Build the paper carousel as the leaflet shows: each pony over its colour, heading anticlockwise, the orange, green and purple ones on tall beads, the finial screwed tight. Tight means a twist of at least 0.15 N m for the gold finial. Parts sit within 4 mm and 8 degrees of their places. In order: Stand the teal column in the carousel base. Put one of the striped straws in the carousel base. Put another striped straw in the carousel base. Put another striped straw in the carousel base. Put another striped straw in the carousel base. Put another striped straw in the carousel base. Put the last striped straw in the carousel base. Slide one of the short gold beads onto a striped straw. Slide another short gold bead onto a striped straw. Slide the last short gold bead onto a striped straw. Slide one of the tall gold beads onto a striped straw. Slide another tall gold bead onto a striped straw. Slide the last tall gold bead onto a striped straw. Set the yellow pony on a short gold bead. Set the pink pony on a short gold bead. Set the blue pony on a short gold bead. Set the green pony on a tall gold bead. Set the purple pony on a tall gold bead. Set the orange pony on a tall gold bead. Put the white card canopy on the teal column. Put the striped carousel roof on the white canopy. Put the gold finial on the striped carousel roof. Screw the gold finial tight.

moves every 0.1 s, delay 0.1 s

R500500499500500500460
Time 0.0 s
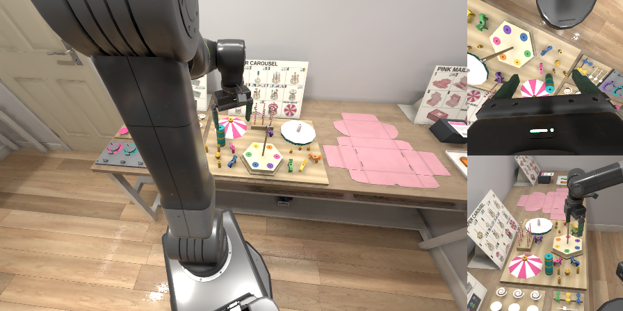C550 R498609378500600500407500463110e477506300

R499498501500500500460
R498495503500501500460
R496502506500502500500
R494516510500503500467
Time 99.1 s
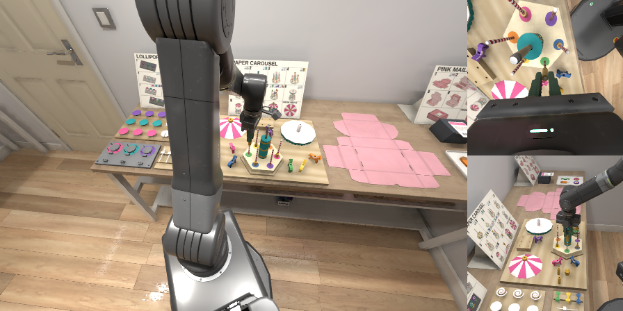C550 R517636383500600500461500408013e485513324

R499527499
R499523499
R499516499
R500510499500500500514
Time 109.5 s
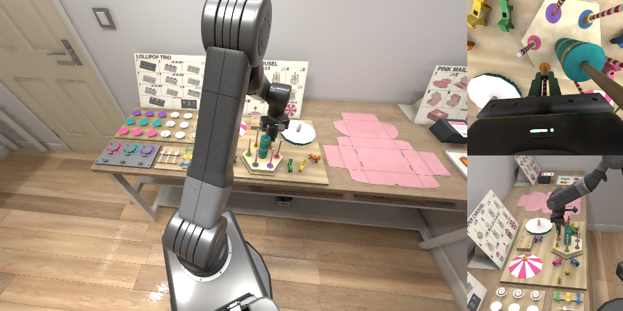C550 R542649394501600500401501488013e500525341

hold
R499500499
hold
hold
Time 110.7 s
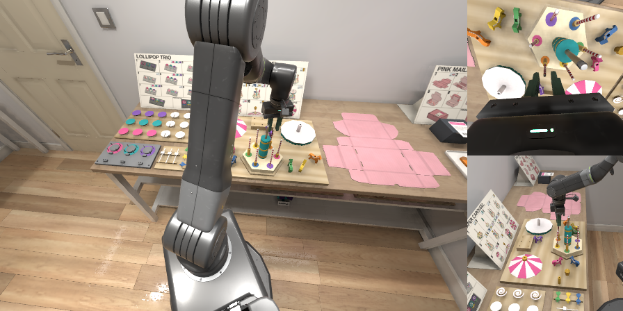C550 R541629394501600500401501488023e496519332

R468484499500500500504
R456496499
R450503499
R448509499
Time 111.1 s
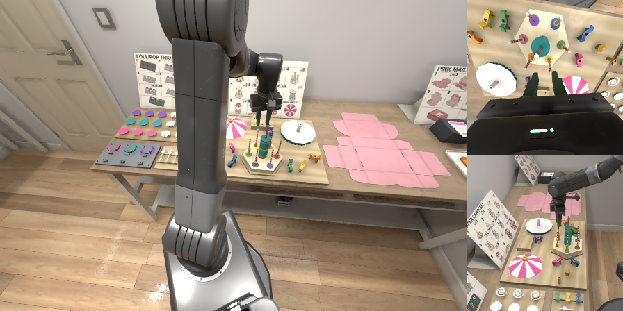C550 R526624394501600500401501488027e489515326

R448512499500500501500
R448515499
R448516499
R449516499
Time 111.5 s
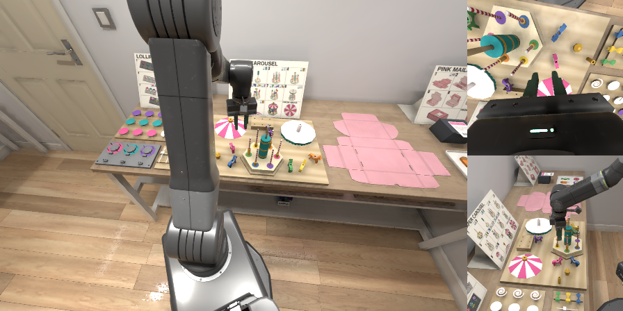C550 R504629395501600500401501488027e481514325

R450517499
R451519499
R451522498500500501500
R454524499
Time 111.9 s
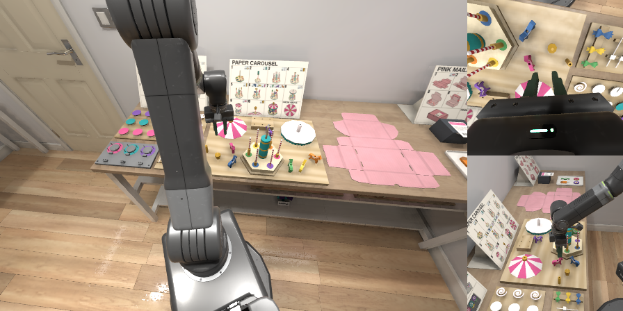C550 R483637395501600500401501488027e473515328

R460526499
R472524499
R485520499
R494512499
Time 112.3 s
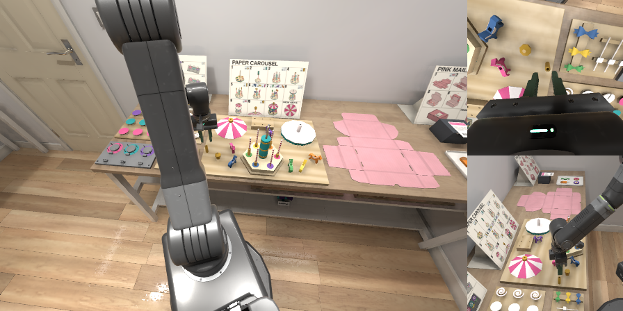C550 R468648395501600500401501488027e465519334

hold
hold
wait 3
R501499499
hold
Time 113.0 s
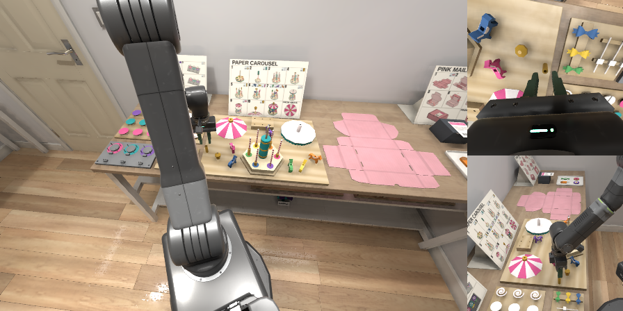C550 R467650395500600500401500488027e464520336

R501499499
hold
hold
hold
R500509499
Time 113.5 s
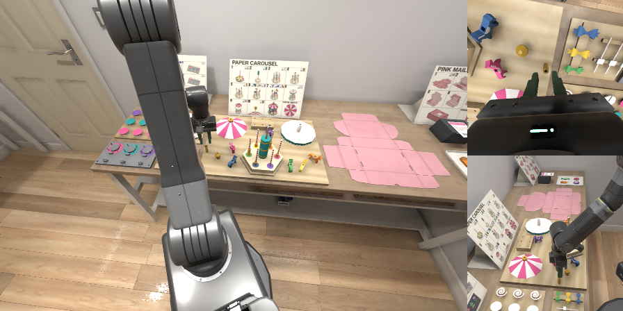C550 R468650395500600500401500488027e464520336

R499518499
R499520499
R500514500
R500507499
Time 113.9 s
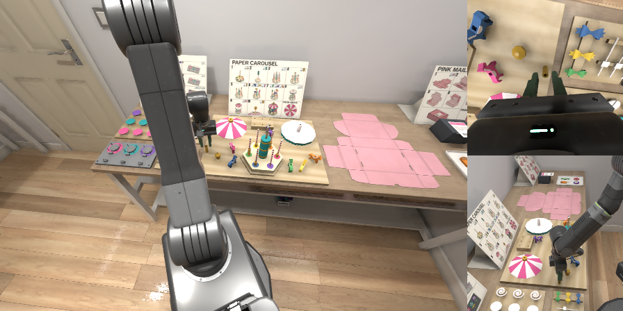C550 R467656395500600500401500488027e463523341

hold
hold
R500499499500500501483
hold
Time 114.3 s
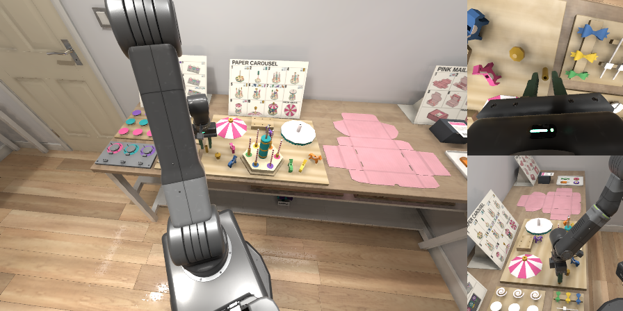C550 R467658395500600500401500488027e462523342

hold
hold
R500498499
R500489499
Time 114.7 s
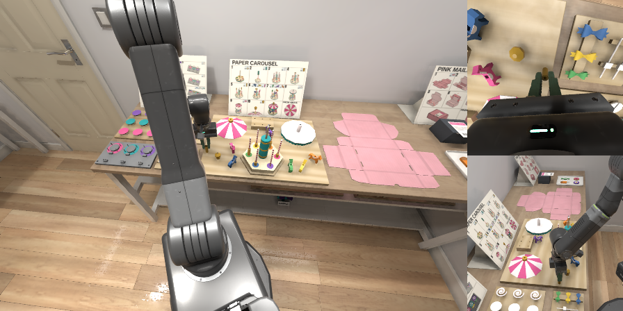C550 R467658395499600500401499488013e463523342

R501477499501500500497
R502465499501500500497
R506458497500500500497
R517458493500500500506
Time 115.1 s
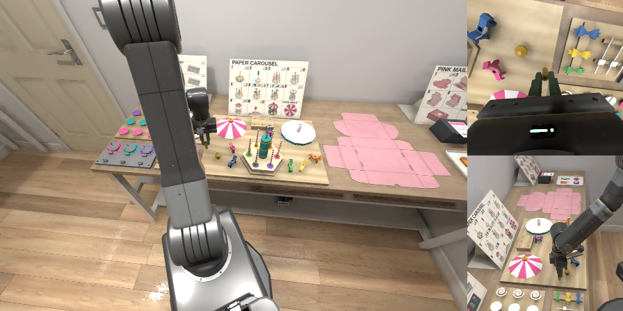C550 R468649395499600501401500488013e464519335

R529463489
R538470486
R543475484499500499500
R545479483
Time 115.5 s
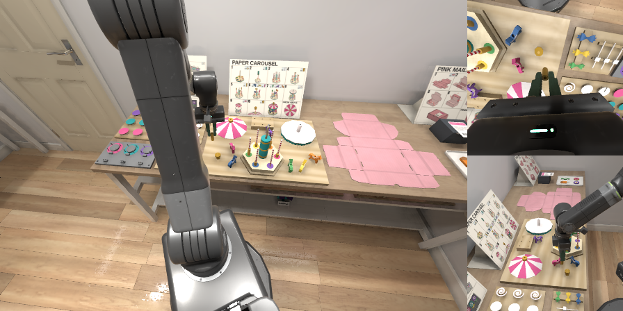C550 R479633391499600501401499488013e471512322

R546481483
R547484482
R548486482
R548487483
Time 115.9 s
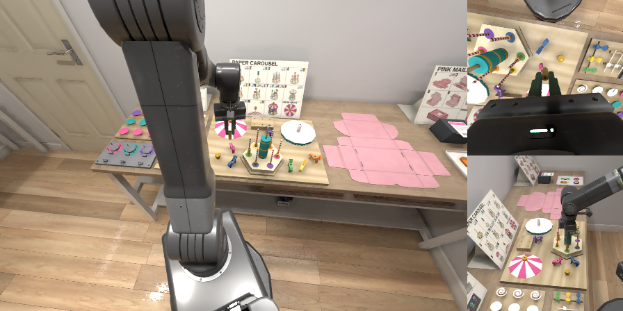C550 R498625383499600500401499488013e478509313

R548487483
R549489483
R549491482
R547494483
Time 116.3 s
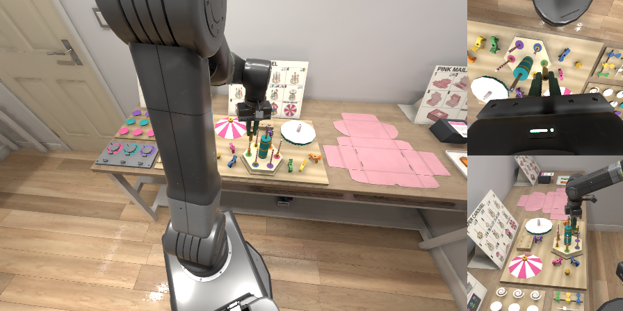C550 R519620376499600500401499488013e483508309

R543498485
R532504489
R520508493
R508506497
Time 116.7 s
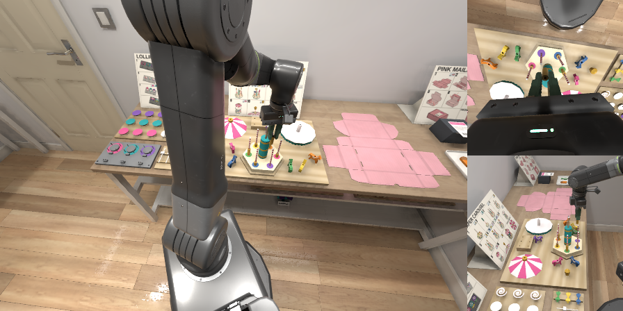C550 R536619369499600500401499488013e488509309

R501503499
R499500499
hold
hold
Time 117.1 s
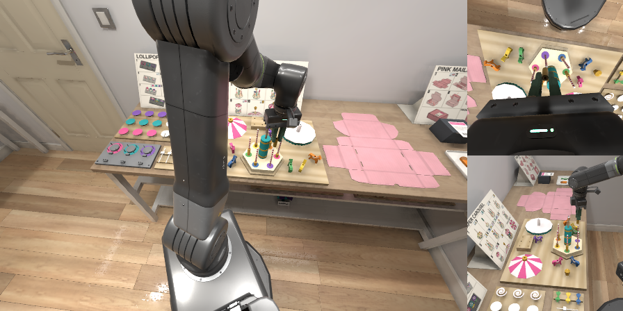C550 R539621368500600500401500488013e490509310

hold
R499500500
R498500500
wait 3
R499500499
R498501498
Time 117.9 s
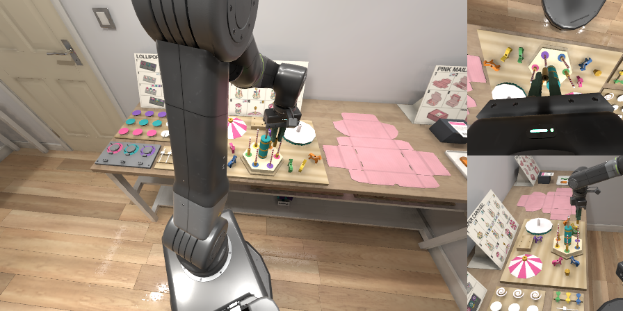C550 R539621369500600500401500488013e489509310

R498503497
R498504498
R498504498
R499504499
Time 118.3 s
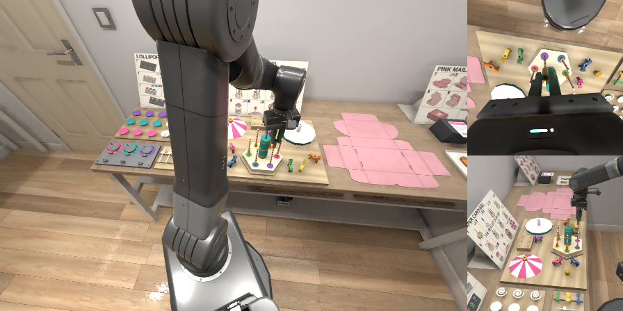C550 R538622368500600500401500488013e489510310

R499504499
R499504499
R499504499
R499504500
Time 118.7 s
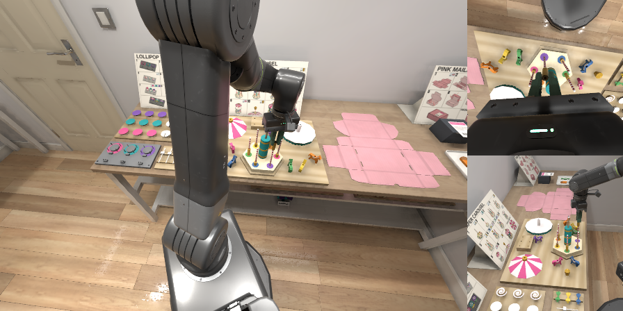C550 R538624368500600500401500488013e490510311

R499503500
hold
hold
hold
R500508499
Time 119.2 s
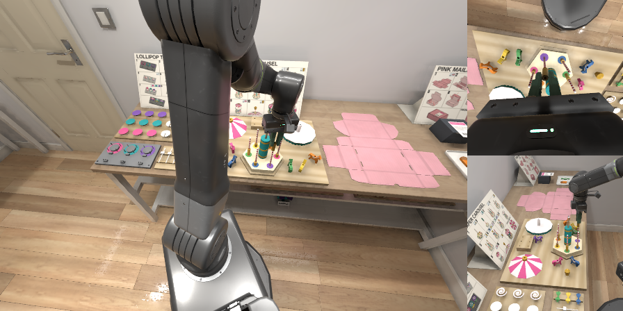C550 R538625368500600500401500488013e490510312

R500518499
R500526499
R500530498
R500531498
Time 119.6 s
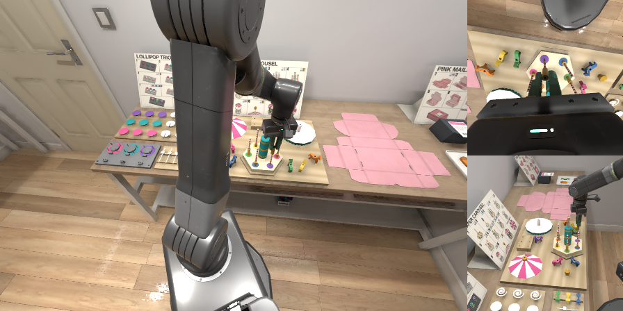C550 R538632368500600500401500488013e493512316

R500531498
R500528499
R500523499
R500516498
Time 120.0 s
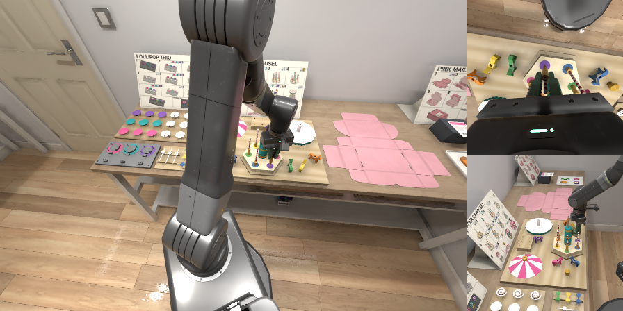C550 R538646367500600500401500488013e497516325

R500510499500500499514
R499504499500500499510
hold
hold
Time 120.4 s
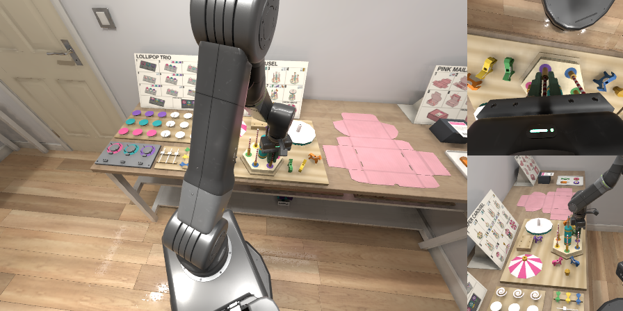C550 R539651367501600500401501488013e499518328

hold
hold
hold
hold
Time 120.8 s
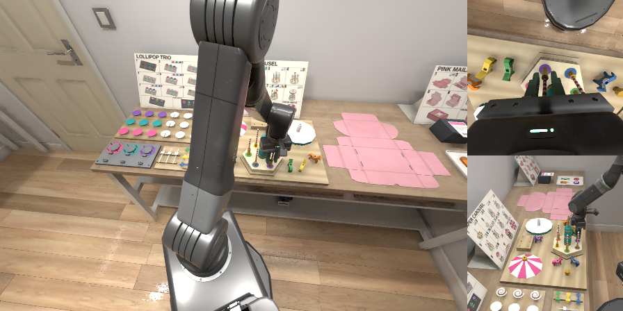C550 R539651367501600500401501488023e499518328

R500487500
R500473499
R500459499
R500451499500501500504
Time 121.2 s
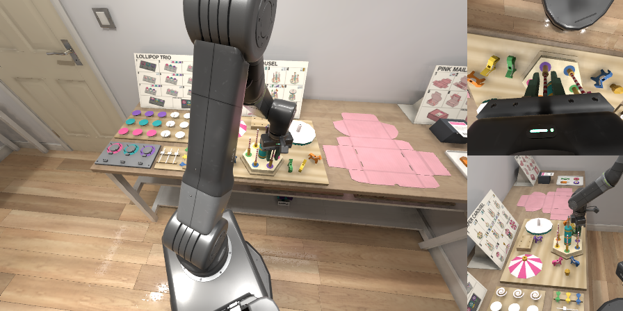C550 R539645367501600500401501488023e497516324

R501452499500502500500
R505459500500504500500
R517476501500508501500
R529493502500512501500
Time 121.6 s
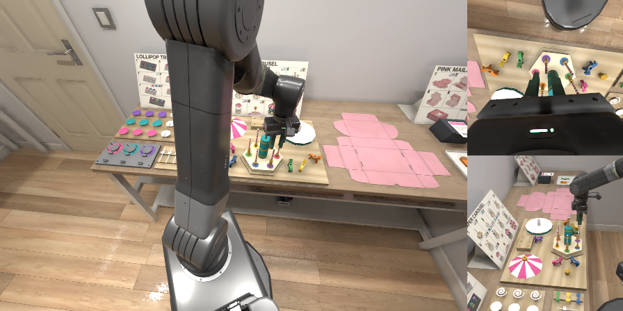C550 R540626367501600500400501491027e491510312

R539510503500518500500
R544521503500523500500
R545529502500526500500
R544533502500527500500
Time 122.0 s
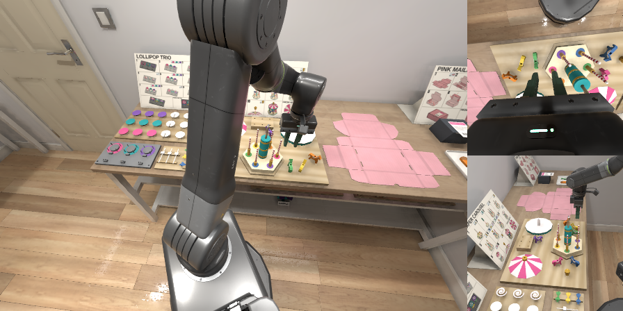C550 R556628368500600500401500517027e500514318

R540536502500524500500
R533537502500520499500
R521533501500514499500
R510525500501507499500
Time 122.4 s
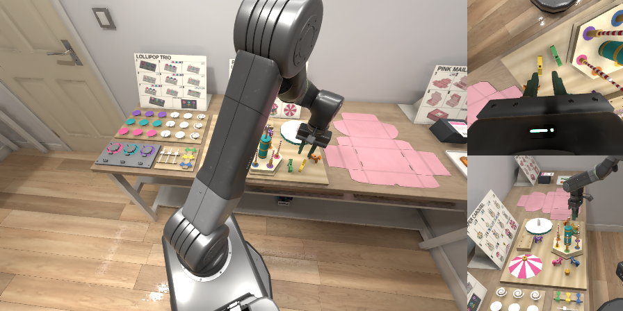C550 R573644369499600500414499550027e516524329

R503513499501503499500
hold
hold
hold
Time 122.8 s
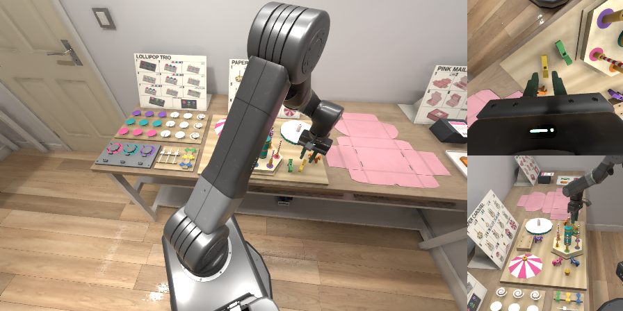C550 R576650369500600501417499556027e520527332

R499506500
R499513500
R499518500
R499518500
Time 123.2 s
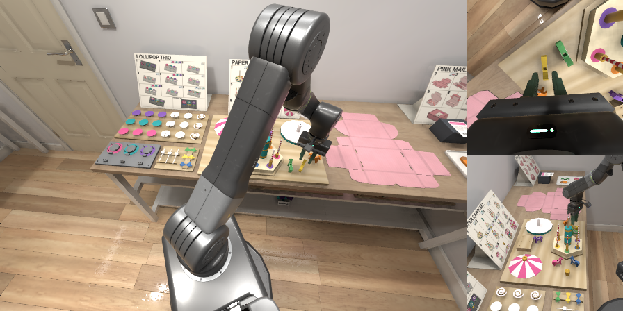C550 R576653369500600501417500556027e521529333

R499514499
R500510499500500500482
hold
R499501500
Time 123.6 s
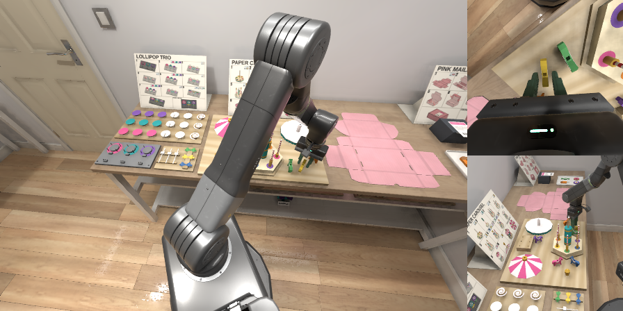C550 R576660369500600500417500556027e523532336

hold
hold
hold
R500497499500499500500
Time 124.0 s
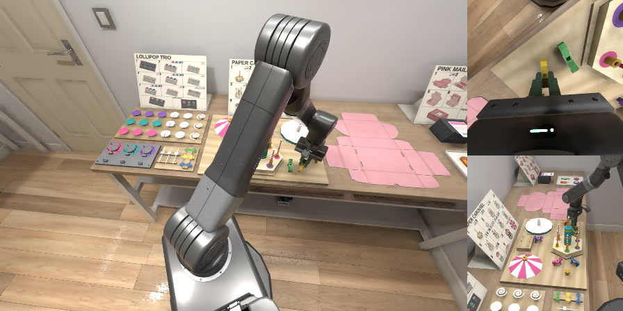C550 R576660369500600500417500556012e524532336

R500487499500496500497
R499474500500492500500
R498459503500483500500
R497450505500473500500
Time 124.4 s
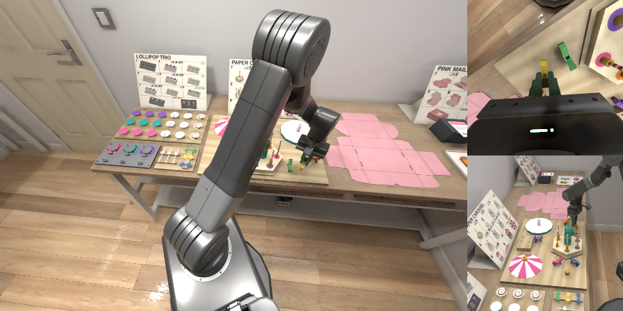C550 R576655369500600500414500551012e521529334

R496448509500466500500
R495452514500463500500
R493458520500462500500
R491464525500461500500
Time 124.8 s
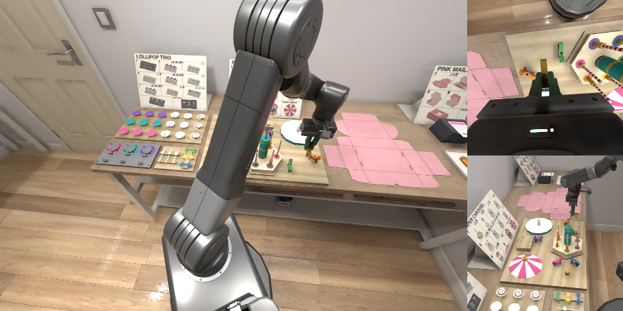C550 R574634373500600500400500506012e513522327

R487471528500461500500
R484477530500462500500
R478482529500462500500
R474487527501462500500
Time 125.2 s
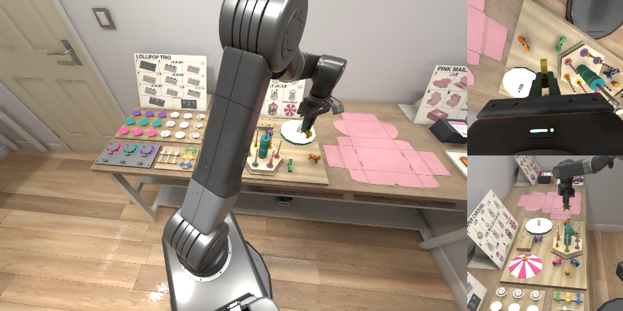C550 R570621385500600500413500451012e508521329

R469491524501462500500
R465494522500462500500
R462497519500462500500
R459500516501462500500
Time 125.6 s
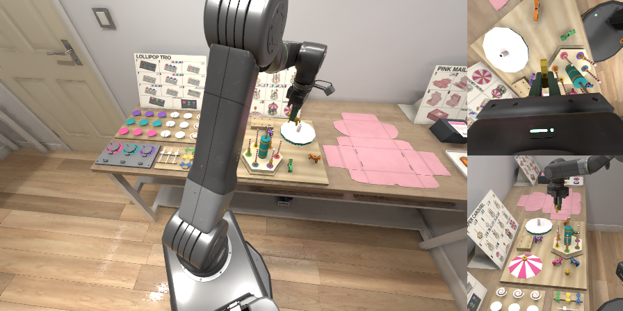C550 R557616396500600500454500411012e502520332

R454502511501462500500
R450503505500462500500
R449506497500465500500
R452510490500471501500
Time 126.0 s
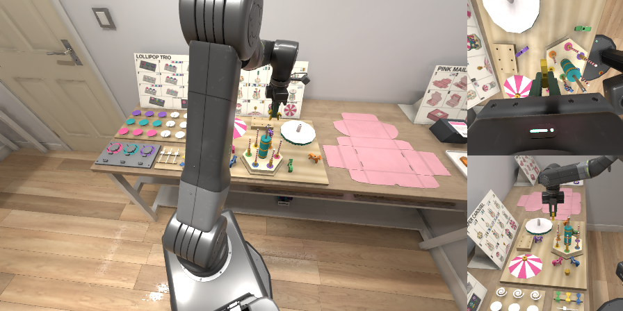C550 R538617402500600500510500400012e493518331

R465513490500481501500
R479514493500491500500
R491510497500497500500
R497503498
